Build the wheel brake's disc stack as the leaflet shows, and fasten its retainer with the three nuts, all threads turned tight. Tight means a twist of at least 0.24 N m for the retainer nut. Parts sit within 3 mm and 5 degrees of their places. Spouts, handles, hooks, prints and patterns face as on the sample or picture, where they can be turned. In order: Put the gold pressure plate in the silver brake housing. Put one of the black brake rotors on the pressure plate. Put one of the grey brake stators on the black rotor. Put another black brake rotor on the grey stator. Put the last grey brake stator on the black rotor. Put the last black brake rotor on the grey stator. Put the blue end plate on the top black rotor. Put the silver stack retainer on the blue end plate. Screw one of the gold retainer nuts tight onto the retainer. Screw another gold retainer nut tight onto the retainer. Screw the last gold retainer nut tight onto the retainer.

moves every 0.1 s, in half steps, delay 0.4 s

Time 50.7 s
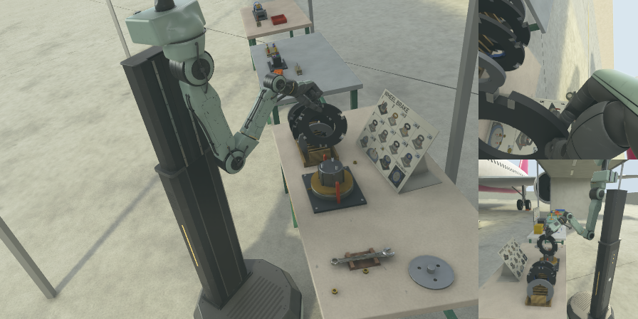C534 R552701619562576480538493592000t519544648i522568650m508554576r486552567e454709561

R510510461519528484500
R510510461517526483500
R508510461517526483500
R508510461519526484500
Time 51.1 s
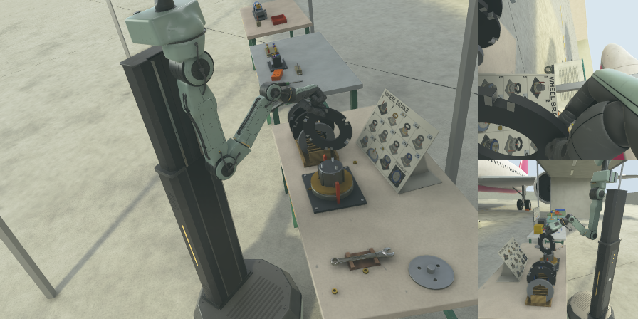C534 R555702608565572475557475578000t518544648i522568650m508554576r486552567e442710552

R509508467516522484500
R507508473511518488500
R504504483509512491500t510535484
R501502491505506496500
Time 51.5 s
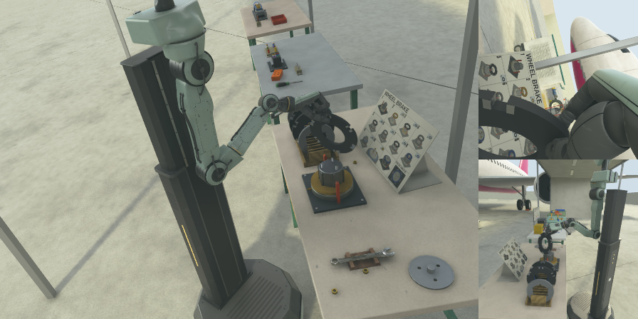C534 R558704598568568472568458560000t517544648i522568650m508554576r486552567e435709546

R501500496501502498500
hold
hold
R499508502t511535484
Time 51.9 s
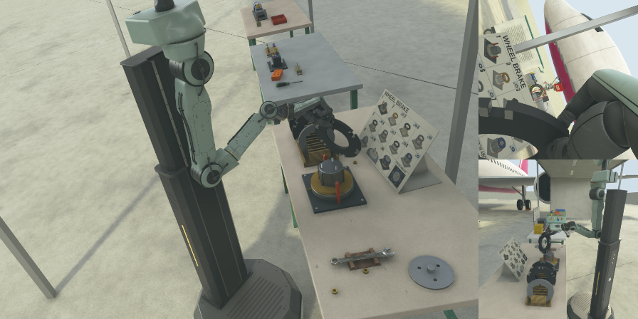C534 R559706593569565470570448548000t516544648i522568650m508554576r486552567e432709545

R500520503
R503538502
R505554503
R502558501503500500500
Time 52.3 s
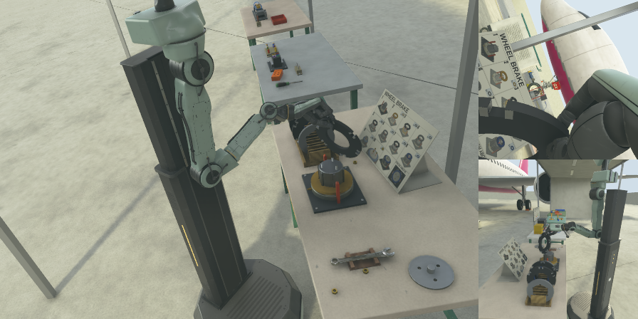C534 R559706593569565470570447548000t516544648i522568650m508554576r486552567e432709545

R497552498504500498500t512535484i506466483
R487544491505500493500
R477534484508500489500
R471526479510500485500
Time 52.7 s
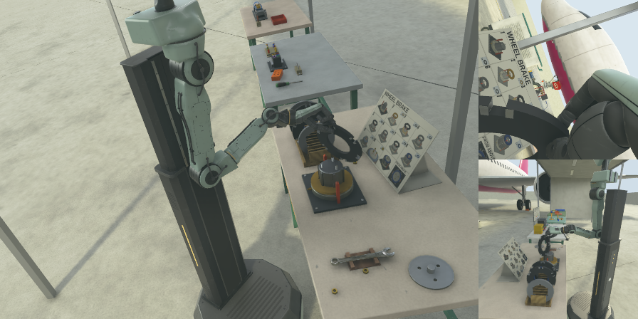C534 R560716594569565470570447548000t517544648i522568650m508554576r486552567e431708544

R468522475510500483500
R467522477512500484500
R471520479512500484500
R474520482512500484500
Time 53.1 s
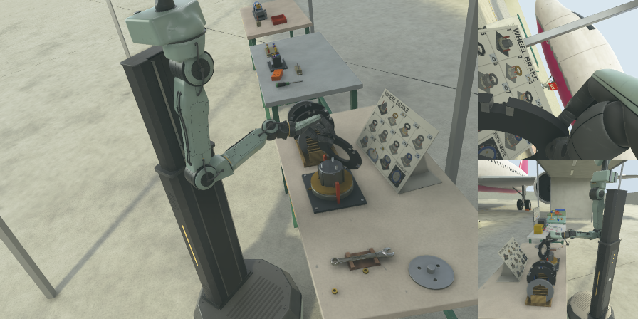C534 R557725591573562473567441545000t518544648i522568650m508554576r486552567e424707539

R475520483512500484500
R475520483510500483500
R475520483511500481500
R475522483513500482500t511535484
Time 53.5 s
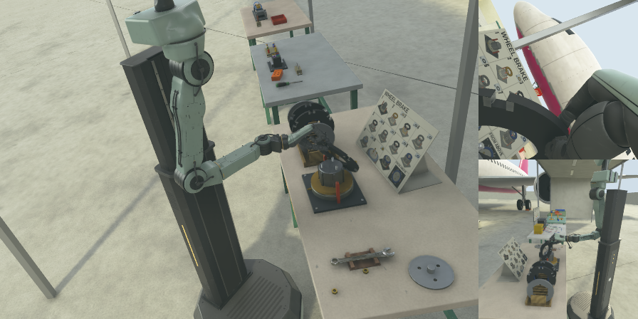C534 R551730587580555477559430540000t519544648i522568650m508554576r486552567e417704534

R479522485513500482500
R480522486512500484500
R481522489510500485500
R483524490509502487500
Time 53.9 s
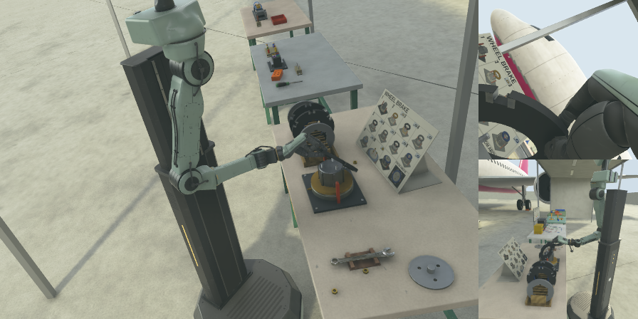C534 R546734583587546482549420533000t520544648i522568650m508554576r486552567e414703532

R484524488508502489500
R485522490508500489500
R487522491507500490500
R489522492506500492500
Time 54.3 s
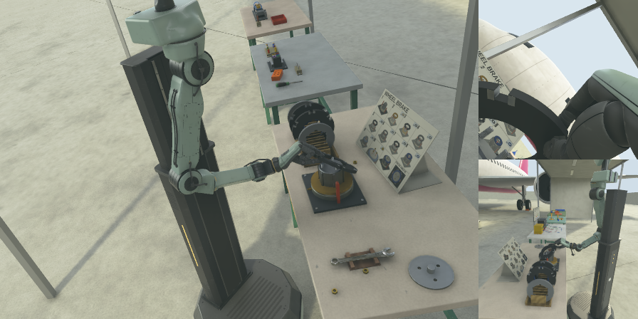C534 R542739581592536485539412526000t521544648i522568650m508554576r486552567e416704533

R489520492506500492500
R489520492505500493500
R490518493503500495500
R492516494
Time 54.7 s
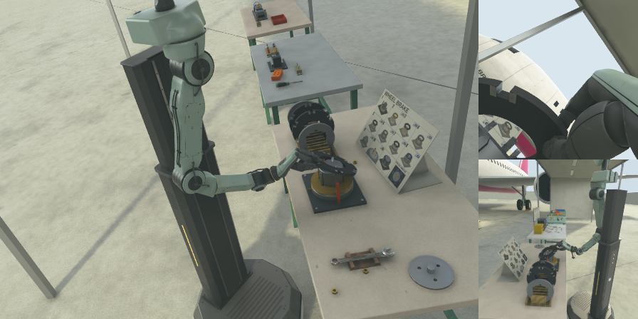C534 R539744579595530487532408521000t522544648i522568650m508554576r486552567e419705535

R492516494t506535484
R493518495
R495516497
R494516498
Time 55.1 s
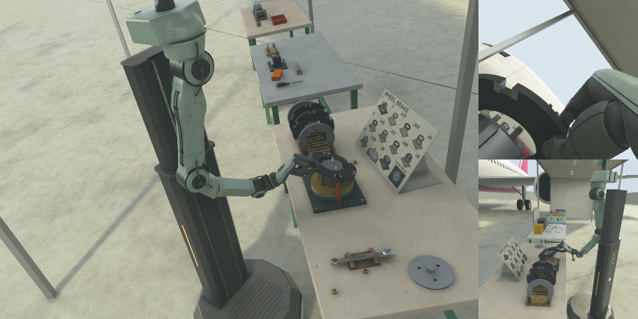C534 R537749578596525488527406519000t523543648i522568650m508554576r486552567e421706537

R494518498499500502500
R495520497498500503500
R497520498t504536484
R497522498497502505500
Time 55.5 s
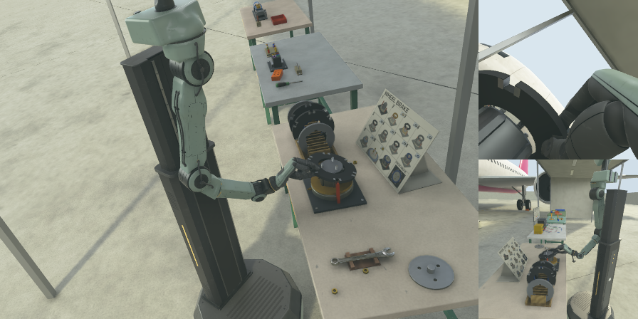C534 R537753577596525488527406519000t524543649i522568650m508554576r486552567e423706538

R498526499
R498530499498500506500
R500534500497500508500
R500532500495500507500
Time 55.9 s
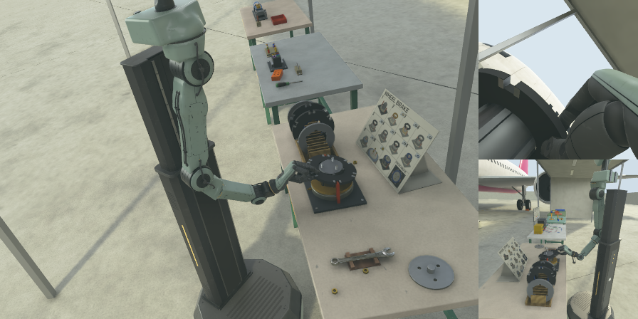C534 R536757577596526488528406520000t524543649i522567650m508554576r486552567e425707540

R498528499497500505500t502537483
R498520499498500506500
R500512500
R500506500
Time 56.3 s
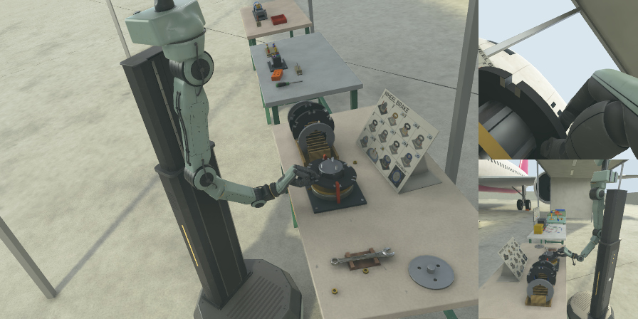C534 R536764577595529487531407522000t524542649i522567650m508554576r486552567e428708542

hold
Rt501537483
hold
R500502500t500523491i504479491
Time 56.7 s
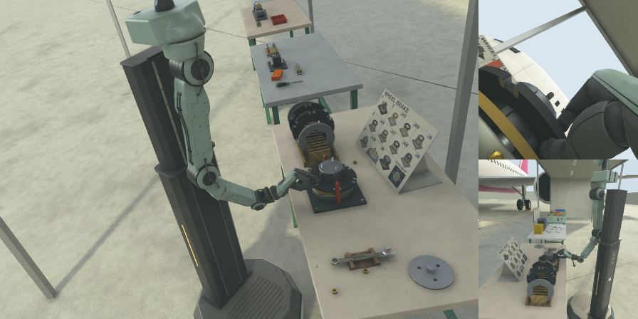C534 R536768577594531487533408523000t524542649i522567650m508554576r486552567e430708543

R502502501t500504499i501496499
Rt500499500i500501500
R503498502
Ri499502500
R498502499t500500499
R493508495t500497500i499504500
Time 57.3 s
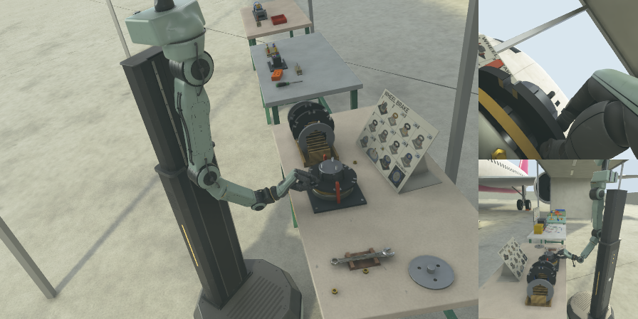C534 R536768577594531487533408523002t525539650i523566650m508554576r486552567e430708543

R489512492t498494499i499509499m500501504r500498505
R487516491t496492500i499509499m500500506r500497508
R485518490t494490500i499507499m500496507r500497508
R485512490t496489502i500502501m500498507r500499507
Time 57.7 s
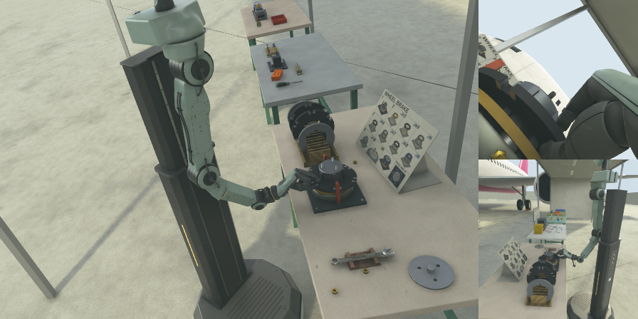C534 R536768577594531487534409523003t524540649i521569650m508554576r486552567e430708543

R484498488t497496500i500499501m500501504r500500505
R479488488497504500500t498500500m500502504
R480476493493510503500t501503500i500498500m500500503r500500502
R487464501491516506500t501504500m500500502
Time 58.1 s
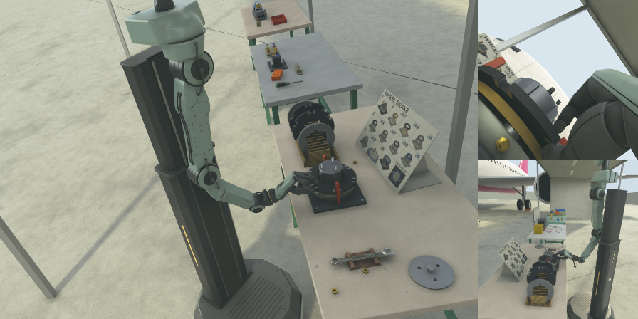C534 R533771575594531487534409523013t520533648i520579649m508552583r487548575e430708543

R495460511488520506500m500500502
R500460517487522508500t501502500
R501456520485524511500
R501448523482524515500
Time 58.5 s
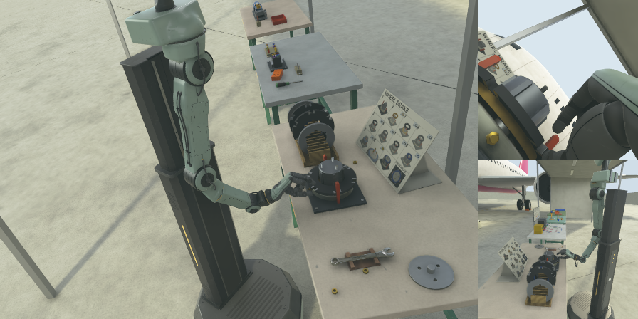C534 R529767573593532481536410524013t518533649i521577650m508553588r487548579e426706535

R505444528481524521500
R509446536483522525500
R515448548483518527500
R523450558482514529500
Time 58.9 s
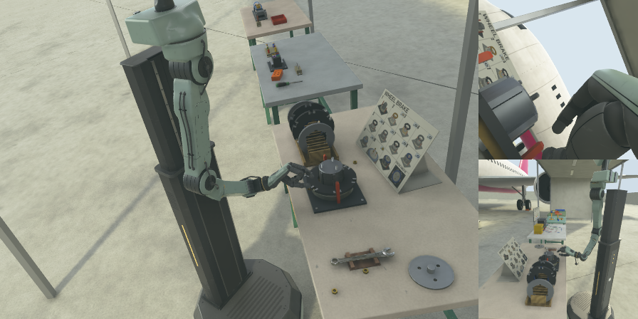C534 R529758576585536462548416526011t519535649i521577650m508553589r487548580e430706529

R528452561484510530500
R528454564485506531500
R527454563487500532500
R526454560489496534500
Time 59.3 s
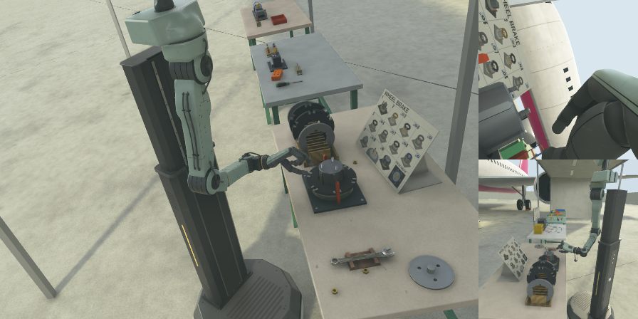C534 R530746584570546445567431527011t519535649i521577650m508553589r487548580e434707533

R518468540493496524500
R508486516496496509500
hold
hold
